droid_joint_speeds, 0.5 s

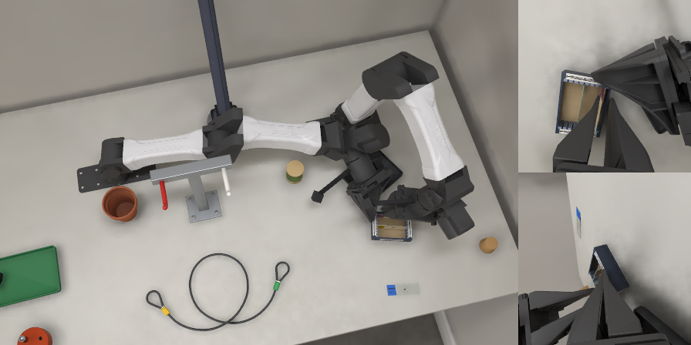R joints 80 78 27 30 139 -60, 324 289 28, 82 32 -47, -39 -28 -88, 0. L joints -17 13 109 67 83 57, 323 321 49, -11 -17 -98, -96 26 7, 14. Camera 651 -49 1303, -36 7 -93, 22 98 -1

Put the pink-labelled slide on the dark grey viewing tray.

[0.00, 0.01, -0.04, 0.03, -0.01, 0.00, 1.00, -0.03, 0.01, 0.11, -0.14, -0.06, -0.07, 0.81]
